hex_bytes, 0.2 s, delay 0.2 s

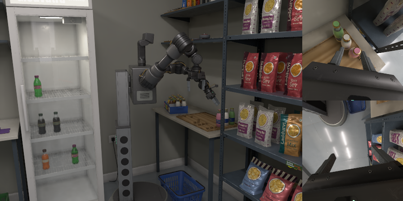R 311 296 1872, -1 100 0, 91 1 42, 110. L 569 496 2282, 56 79 -26, -42 0 -91, 52. Base. Camera 1499, 0 20 98, 100 2 0

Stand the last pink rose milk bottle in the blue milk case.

8008008008008008000007FC8118147FE7F0805876800800800
